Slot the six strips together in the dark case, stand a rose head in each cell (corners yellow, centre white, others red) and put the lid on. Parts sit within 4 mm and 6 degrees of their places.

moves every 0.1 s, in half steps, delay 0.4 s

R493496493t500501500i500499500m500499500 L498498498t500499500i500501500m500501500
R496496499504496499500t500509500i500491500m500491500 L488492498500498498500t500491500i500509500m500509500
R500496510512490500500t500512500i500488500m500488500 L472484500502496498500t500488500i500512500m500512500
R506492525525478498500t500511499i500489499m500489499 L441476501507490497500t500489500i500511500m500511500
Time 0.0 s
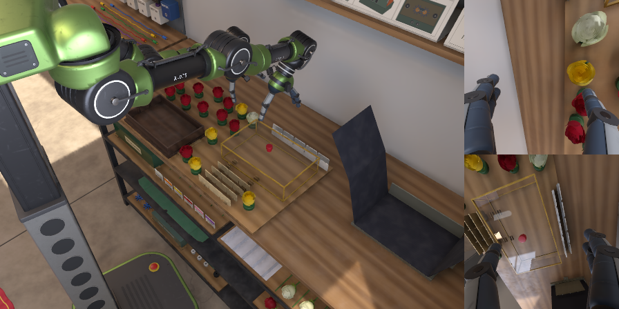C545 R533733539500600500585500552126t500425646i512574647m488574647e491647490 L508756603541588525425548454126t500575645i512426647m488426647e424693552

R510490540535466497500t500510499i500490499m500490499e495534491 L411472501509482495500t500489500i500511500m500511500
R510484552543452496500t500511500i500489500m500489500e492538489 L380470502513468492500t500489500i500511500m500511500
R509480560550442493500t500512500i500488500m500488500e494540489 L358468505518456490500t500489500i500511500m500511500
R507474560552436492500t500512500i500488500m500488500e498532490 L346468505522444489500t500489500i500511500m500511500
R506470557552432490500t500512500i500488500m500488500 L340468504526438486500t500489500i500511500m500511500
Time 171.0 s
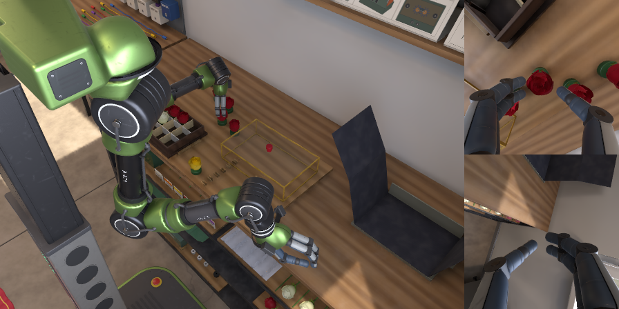C545 R538727388576562480560421484012t500485646i512514646m488514647e431716418 L482768584500600500507500600045t500531645i512469647m488469647e409707518

Lt500492498i500508498
hold
hold
L496498499i500508499
L496482499
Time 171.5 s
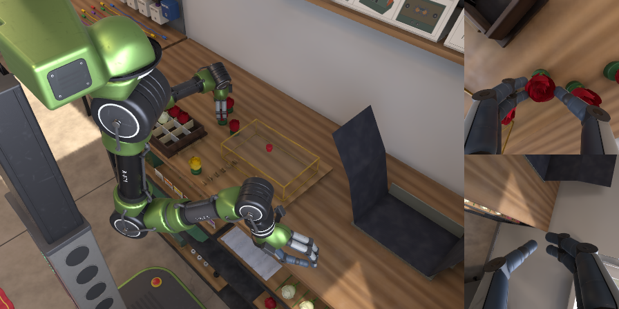C545 R538727388576562480560421484012t500485646i512514646m488514647e431716418 L482772584500600501507499600039t500528645i512470646m488473646e409707519

L494462499
L488432496500498500500
L477414494
L445410488
L412420481500496500500
L381440472498494500500
L361458469498492502500
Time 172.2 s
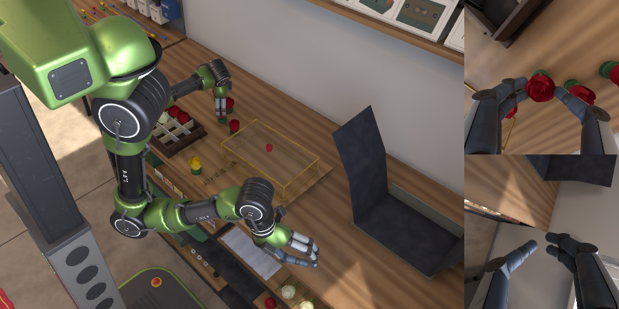C545 R538727389576562479560421484012t500485646i512514646m488514647e431716418 L482767584500600500506500600039t500527645i512470647m488473646e408708518

L351472468500492502500
L347478467500492502500
L347482465500492502500
L347484465500492502500
L349490465500492502500
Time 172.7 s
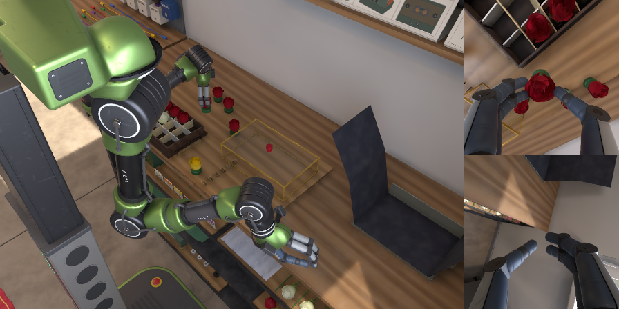C545 R538727388576562480560421484012t500485646i512514646m488514647e431716418 L464752580500600500503500600039t500527645i512470647m488473646e395713511

L355500466500492500500
L375520471
L402542477500496502500
L440550485500496502500
L469548491
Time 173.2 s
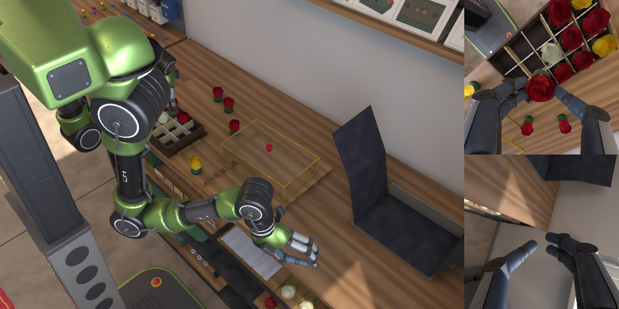C545 R538727389576562479560421484012t500485646i512514646m488514647e431716418 L432748574500600501497499600039t500527645i512470647m488473646e375717497

L488532498
hold
L498504500
hold
hold
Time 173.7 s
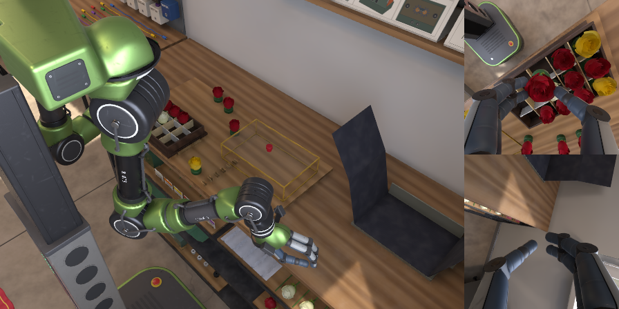C545 R538727388576562480560421484012t500485646i512514646m488514647e431716418 L413755570500600500494500600039t500527645i512470647m488473646e365716483

hold
L500516500500502500500
L502534500
L500550500
L500554500
L498546500
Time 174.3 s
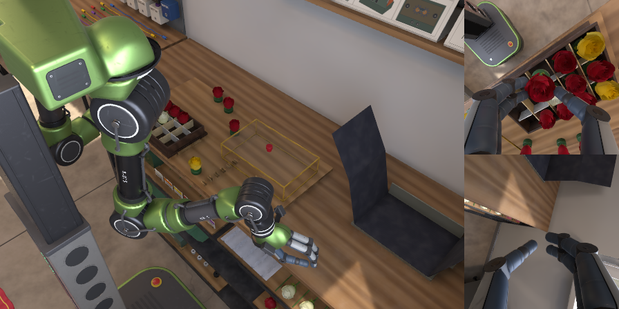C545 R538727389576562479560421484012t500485646i512514646m488514647e431716418 L413757570500600500494500600039t500527645i512470647m488473646e365716483

L498536498
L498522498
L498514498
hold
hold
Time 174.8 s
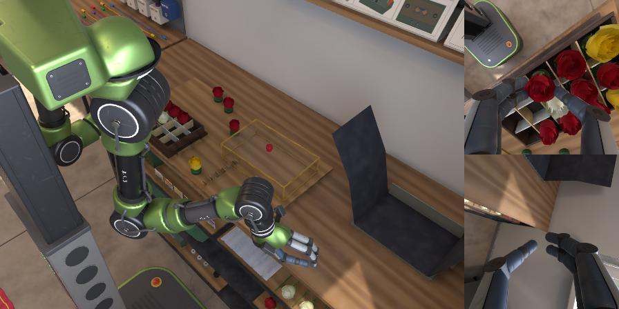C545 R538727389576562479560421484012t500485646i512514646m488514647e431716418 L413767570499600500495500600039t500527645i512470647m488473646e364716482

hold
Lt500496499i500504499m500503499
L498500500t500500501i500501500m500501500
Lt500502500i500498500m500498500
Lt500503500i500497500m500497500
Lt500503499i500496500m500496500
Lt500508500i500492500m500492500
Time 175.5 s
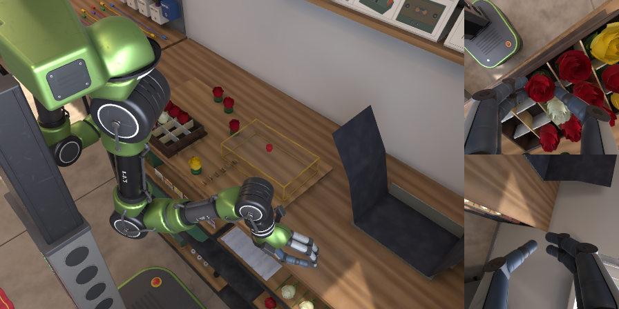C545 R538727388576562479560421484012t500485646i512514646m488514647e431716418 L413769570500600500495500600039t500528645i512470647m488473646e364716482

Lt500511500i500492500m500489500
Lt500509501
hold
Li500498500
Lt500501500
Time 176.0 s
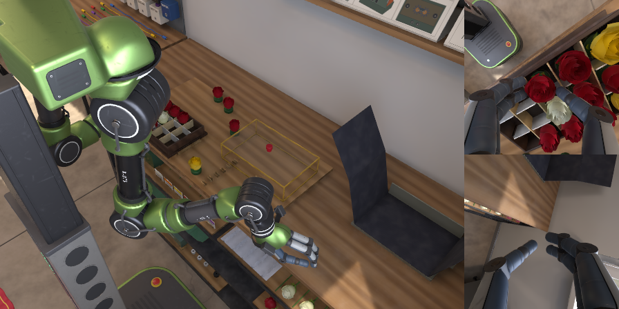C545 R538727389576562479560421484012t500485646i512514646m488514647e431716418 L413769570500600500495500600049t500533645i512466647m488468646e364716482

hold
L500496500
L500494500
L501480496
L505460491
L520444473
L544442448
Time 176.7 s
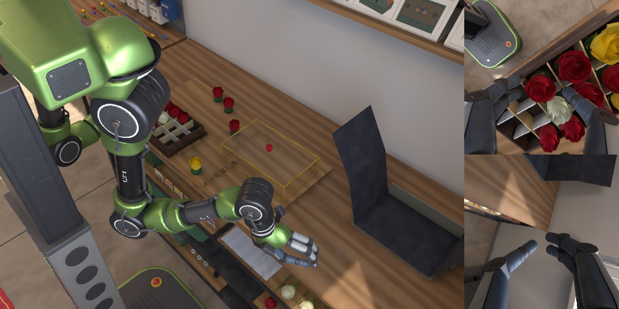C545 R538727389576562479560421484012t500485646i512514646m488514647e431716418 L413769570500600500495500600065t500542646i512459647m488460646e364716482

L569454419500502500500
L590476396
L603494382
L610506375498502500500
L612510371
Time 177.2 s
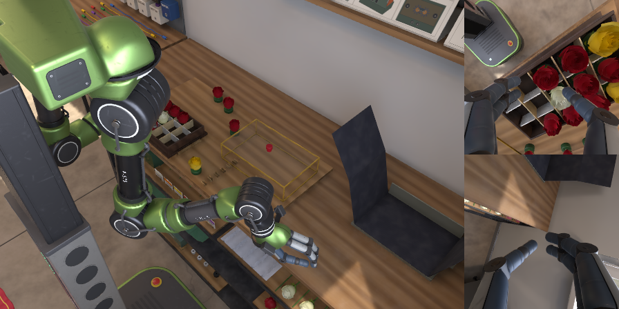C545 R538727389576562479560421484012t500485646i512514646m488514647e431716418 L416761566500600501495499600066t500542646i512459647m488460646e363716482

L612512371498504498500
L607512377
L598512387
L579514407496502499500
L557516432
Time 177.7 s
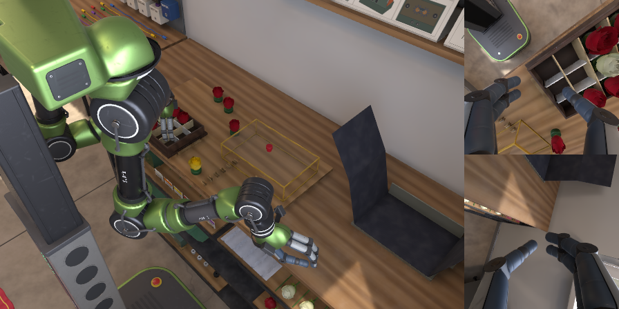C545 R538727388576562479560421484012t500485646i512514646m488514647e431716418 L437759543499600501496499600066t500542646i512459647m488460646e361716489

L535514457
hold
hold
hold
hold
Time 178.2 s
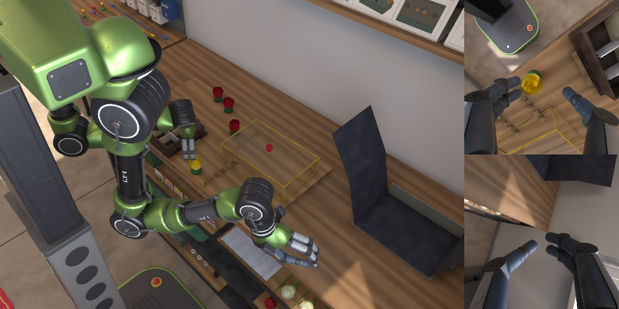C545 R538727388576562479560421484012t500485646i512514646m488514647e431716418 L456762520500600501498499600066t500542646i512459647m488460646e372717495

L500518498t500496500i500504500m500504500
L501534496t500488500i500512500m500512500
L501546496t500488500i500512500
L498544498t500489500i500511500m500511500
L498532500t500496499i500503499m500503500
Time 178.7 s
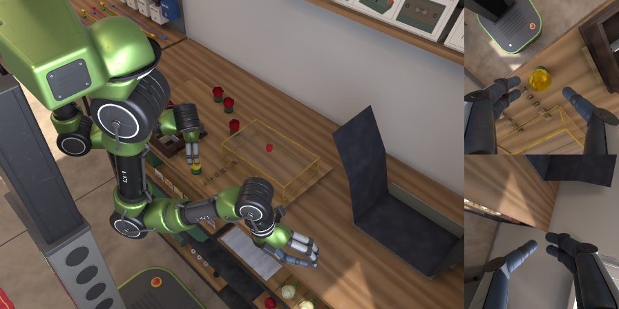C545 R538727388576562479560421484012t500485646i512514646m488514647e431716418 L459763518500600500498500600066t500542646i512459647m488460646e373717495

L498520500t500499500i500503500m500502500
Lt500497500
Lt500494499i500505500m500503500
Lt500490498i500507499m500506499
hold
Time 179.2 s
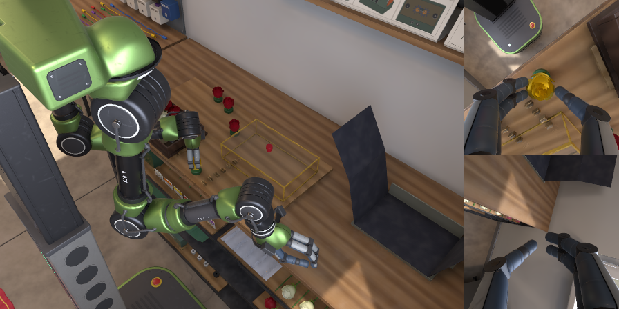C545 R538727388576562480560421484012t500485646i512514646m488514647e431716418 L459771517500600500498500600041t500529646i512471647m488472646e373717495

Li500508498m500506499
L498496500
L497482508
L495466521
L492452553
L487446585500502500500
L483446617502504500500
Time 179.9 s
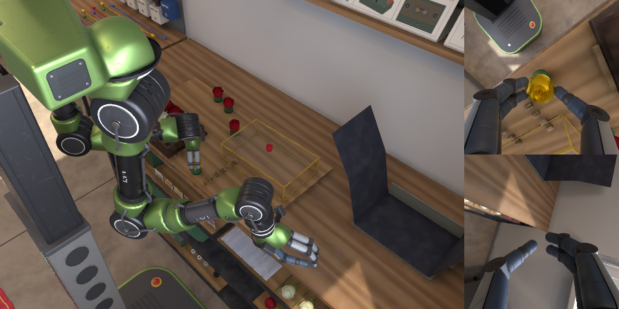C545 R538727388576562480560421484012t500485646i512514646m488514647e431716418 L459772517500600500498500600039t500528645i512472647m488473646e373717495

L480448636502506500500
L478454648502506500500
L478458650502506500500
L479468642502506498500
L479480626502506498500
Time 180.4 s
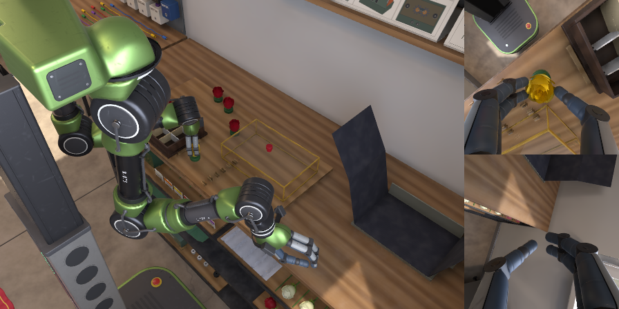C545 R538727388576562480560421484012t500485646i512514646m488514647e431716418 L458763530500600499499501600039t500528645i512472647m488473646e374717495

L484496595
L489510561502502500500
L494512529
L496508512
hold
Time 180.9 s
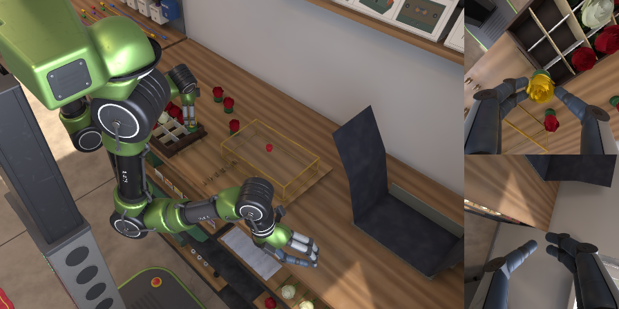C545 R538727389576562480560421484012t500485646i512514646m488514647e431716418 L454755560500600499503501600039t500528645i512472647m488473646e380717499

hold
hold
L500516498
L502534498
L502550498
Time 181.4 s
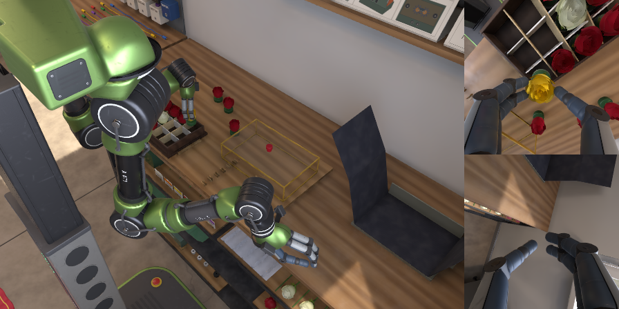C545 R538727388576562480560421484012t500485646i512514646m488514647e431716418 L453757568500600500504500600039t500528645i512472647m488473646e382717501

L500552500
L498546500
L498536500
L498522500
L498512500
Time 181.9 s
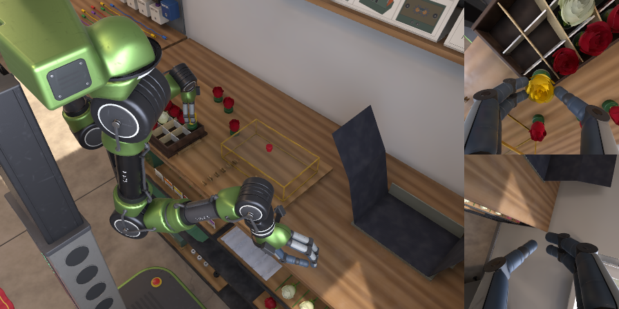C545 R538727389576562479560421484012t500485646i512514646m488514647e431716418 L453763568500600500504500600039t500528645i512472647m488473646e382717501

hold
L498502498
L498500498
hold
hold
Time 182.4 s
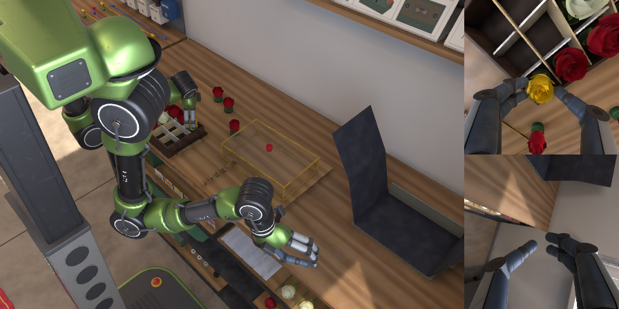C545 R538727389576562479560421484012t500485646i512514646m488514647e431716418 L453769568500600500504500600039t500528645i512472647m488473646e382717501

Lt500493499i500506499m500505499
Lt500498500i500502500m500502500
Lt500501500i500499500m500499500
Lt500502500i500498500m500498500
Lt500503500i500497500m500496500
Lt500504500i500496500m500495500
Lt500511500i500489500m500489500
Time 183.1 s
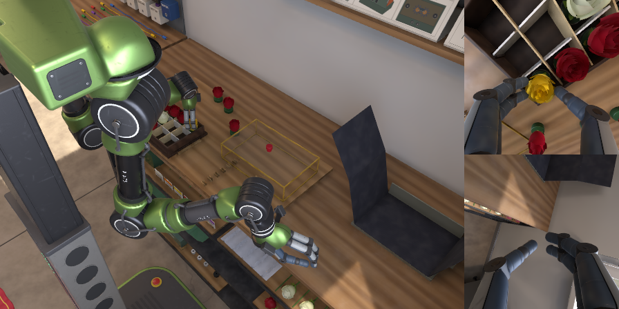C545 R538727389576562479560421484012t500485646i512514646m488514647e431716418 L453769568500600500504500600041t500530646i512471647m488472647e382717501

Lm500490500
Li500493500
hold
L498498500
L498494500
L500488500
L506470499
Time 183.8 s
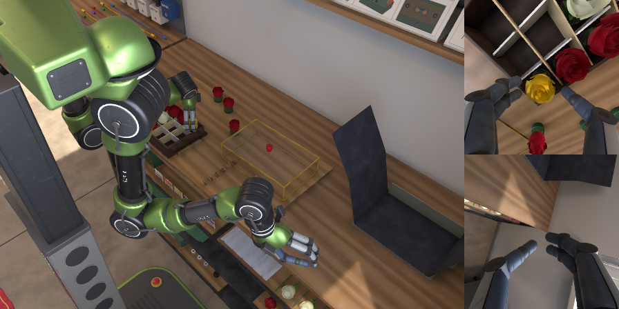C545 R538727389576562479560421484012t500485646i512514646m488514647e431716418 L453769568500600500504500600064t500541646i512459647m488460647e382717501

L518452499
L549446499
L585452501500502500500
L622476498
L646496500500504500500
L646512498
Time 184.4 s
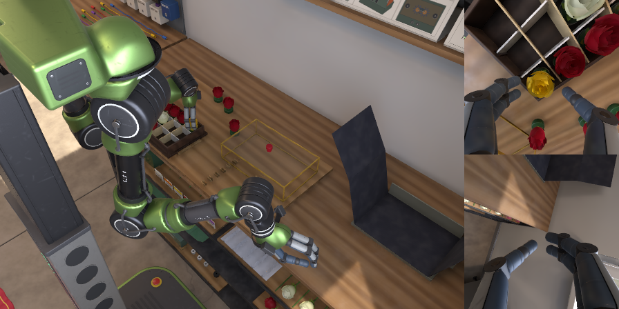C545 R538727389576562479560421484012t500485646i512514646m488514647e431716418 L454765568500600500504500600065t500542646i512459647m488459647e383717501

L634516498
L602512497500502498500
L571508498
L537504497
L516500498
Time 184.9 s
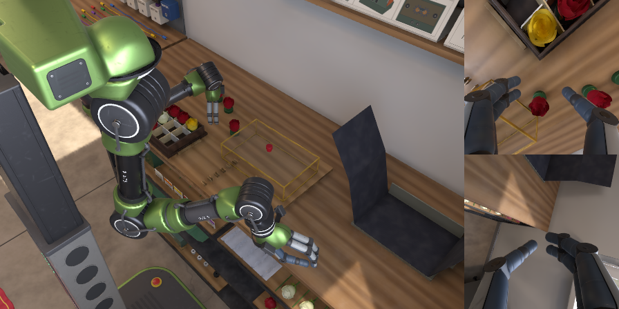C545 R538727389576562479560421484012t500485646i512514646m488514647e431716418 L479761568499600500506500600065t500542646i512459647m488459647e402712510

hold
hold
hold
L500518502t500496500i500504500m500504500
L502534502t500488500i500512500m500512500
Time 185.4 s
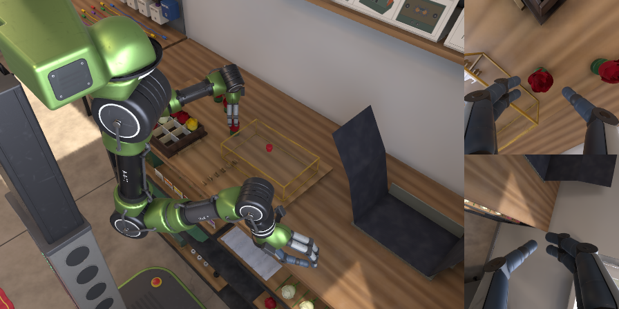C545 R538727388576562480560421484012t500485646i512514646m488514647e431716418 L494763567500600500507500600065t500542646i512459647m488459647e414706513

L500546502t500488500m500512500
L500544500t500492500m500507500
L498532500t500496499i500504499m500503499
L498518500t500492498i500506499m500506499
Lt500490498i500508499m500508499
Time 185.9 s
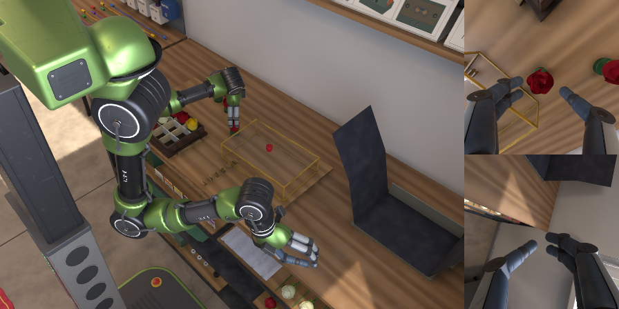C545 R538727388576562480560421484012t500485646i512514646m488514647e431716418 L494767568500600500507500600052t500535646i512466647m488466647e414706514

Lt500492498i500508499
Lt500492498
hold
hold
L496500499
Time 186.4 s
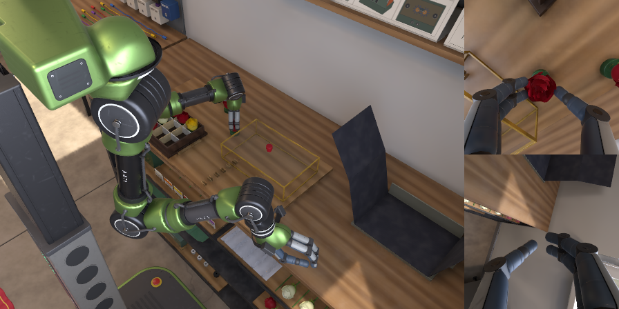C545 R538727388576562480560421484012t500485646i512514646m488514647e431716418 L495772568500600500507500600039t500528645i512471647m488473646e415705514

L496484497
L494462499
L484432500t500494499m500505499
L464412501t500495499i500506499m500504499
L427412499
L393422500500498500500t500494499
L365442500t500493498i500507498m500505498
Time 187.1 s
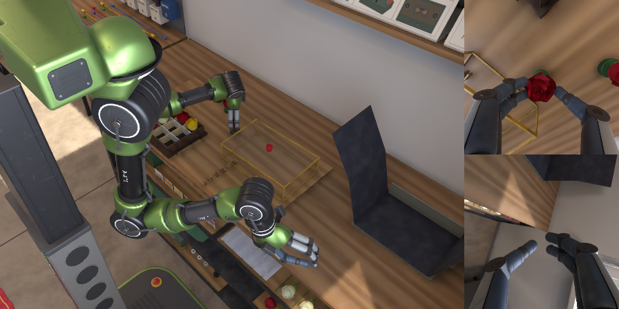C545 R538727389576562479560421484012t500485646i512514646m488514647e431716418 L494768568500600500507500600039t500528645i512471647m488473646e415706514

L350458502t500492498i500508498m500506498
L342470501500498502500
L342474503
L344480501
L350490500500498502500
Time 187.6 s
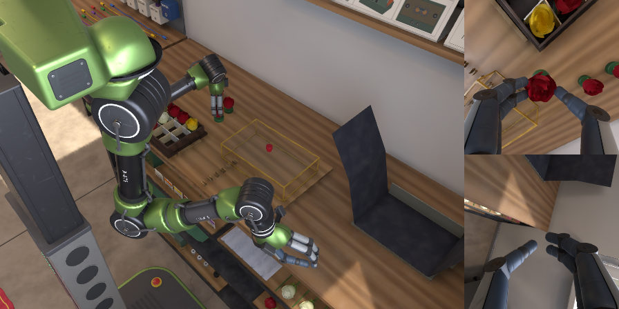C545 R538727388576562480560421484012t500485646i512514646m488514647e431716418 L476752568501600501506499600039t500528645i512471647m488473646e402712510

L371514499
L397536499
L436548498
L466548499
L486532500
